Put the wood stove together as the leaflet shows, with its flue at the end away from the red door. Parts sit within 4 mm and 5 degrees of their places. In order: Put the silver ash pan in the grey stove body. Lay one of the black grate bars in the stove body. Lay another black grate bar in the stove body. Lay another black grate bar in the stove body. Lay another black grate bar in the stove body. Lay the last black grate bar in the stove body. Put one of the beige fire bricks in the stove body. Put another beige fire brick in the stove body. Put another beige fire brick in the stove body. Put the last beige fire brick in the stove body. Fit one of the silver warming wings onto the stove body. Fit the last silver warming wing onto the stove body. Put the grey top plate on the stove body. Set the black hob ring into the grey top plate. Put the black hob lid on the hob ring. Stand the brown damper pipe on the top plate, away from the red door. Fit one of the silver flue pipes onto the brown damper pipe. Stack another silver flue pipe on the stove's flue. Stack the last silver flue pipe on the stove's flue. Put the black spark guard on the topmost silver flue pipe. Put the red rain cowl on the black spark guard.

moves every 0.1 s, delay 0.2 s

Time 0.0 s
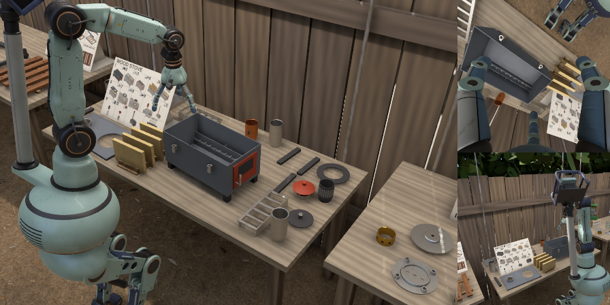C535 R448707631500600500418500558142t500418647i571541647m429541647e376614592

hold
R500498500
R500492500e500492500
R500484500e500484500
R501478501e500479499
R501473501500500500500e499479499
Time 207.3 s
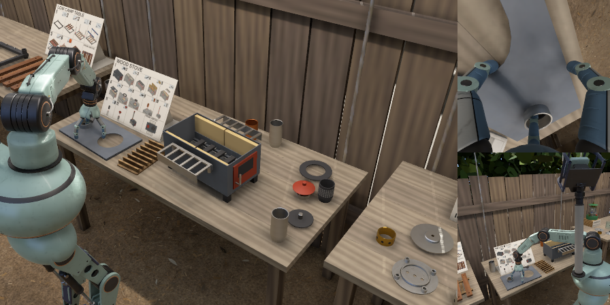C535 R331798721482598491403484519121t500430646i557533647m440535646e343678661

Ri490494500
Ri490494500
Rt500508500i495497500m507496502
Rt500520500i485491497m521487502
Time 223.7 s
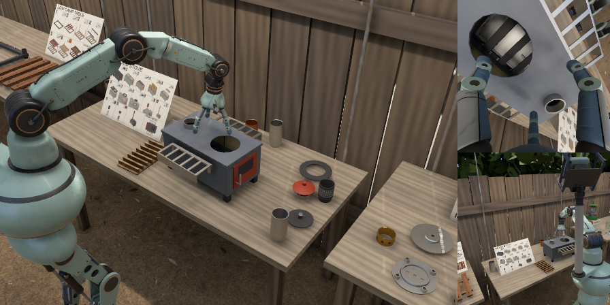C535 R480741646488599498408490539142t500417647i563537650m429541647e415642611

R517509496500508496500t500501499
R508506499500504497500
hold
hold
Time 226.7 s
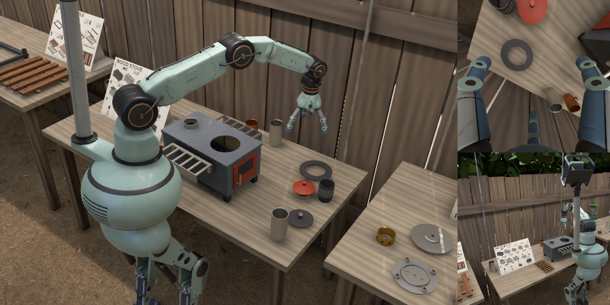C535 R575744653497600499416498554142t500418646i571541647m429541647e503649618

B514485500
B510489500
B506494500
hold
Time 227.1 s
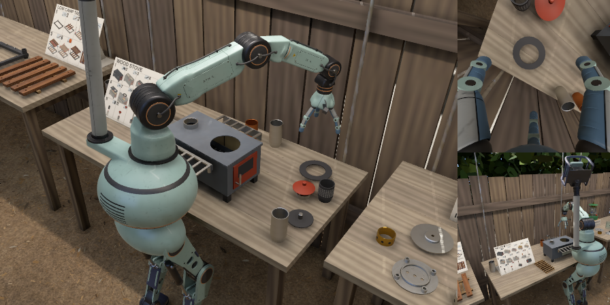C535 R587744654497600499416497554142t500418646i571541647m429541647e515649620

hold
hold
hold
hold
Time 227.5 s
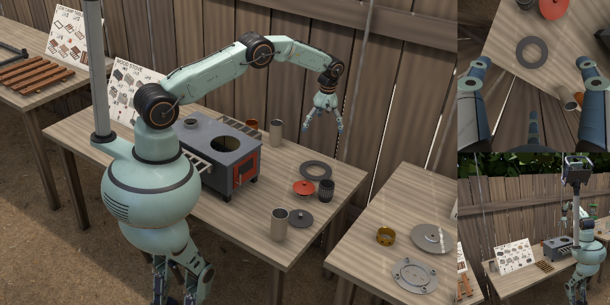C535 R589744655497600499416498554142t500418646i571541647m429541647e517649620

hold
hold
R500511499
R501525498500501499500
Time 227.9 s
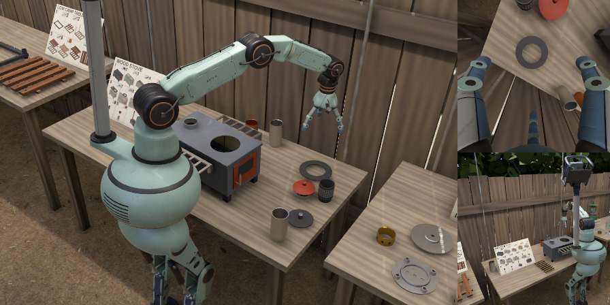C535 R589744655497600499416498554142t500418646i571541647m429541647e517649620

R501540498500502499500
R500549498500503499500
R500556499500503499500
R501556500501503499500
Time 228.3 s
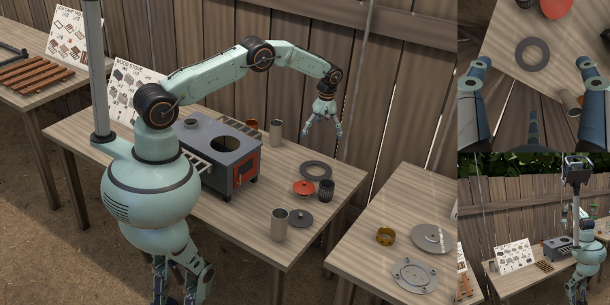C535 R589754654498600499417498555142t500418646i571541647m429541647e519654621

R500555500501503498500
R500548500
R500536500500501499500
R500523500500501499500
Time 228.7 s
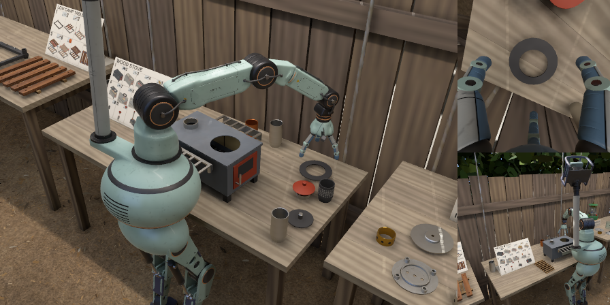C535 R589778654499600500419499559142t500418646i571541647m429541647e522671622

R500511500
hold
hold
hold
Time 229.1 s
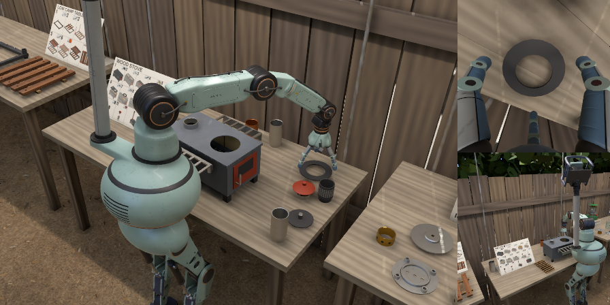C535 R589789653500600500420500560142t500418646i571541647m429541647e522681622

hold
R500507500
R500515500
R500519500500501501500
R500520501
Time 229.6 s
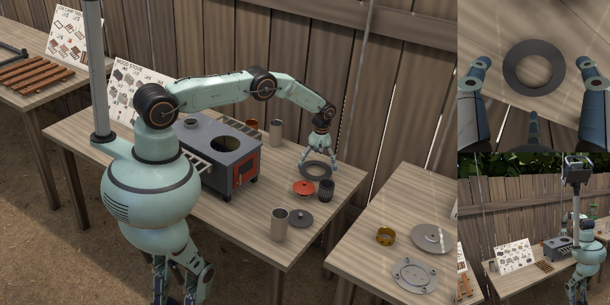C535 R589790653500600500420500560142t500418646i571541647m429541647e522682622

R500518500
R499515500
R500508500
hold
